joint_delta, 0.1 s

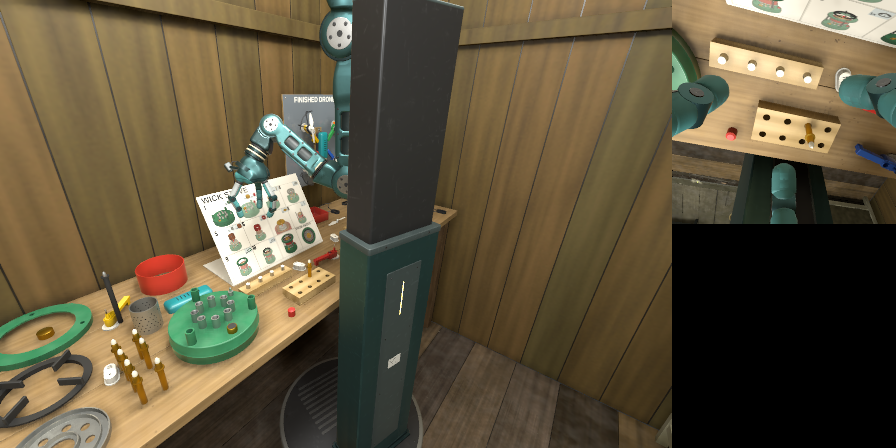R joints -38 -9 136 30 -98 141, 248 198 1024, 0 0 -100, -2 -100 0, 78, tips 0 -48 153, 41 24 152, -41 24 153. Torso joints 835. Base. Camera -583 489 1352, 75 -53 -40, -57 -82 1

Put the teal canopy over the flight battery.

R498501500499500502501t500500500i500501500m499500500 T497 B500500500
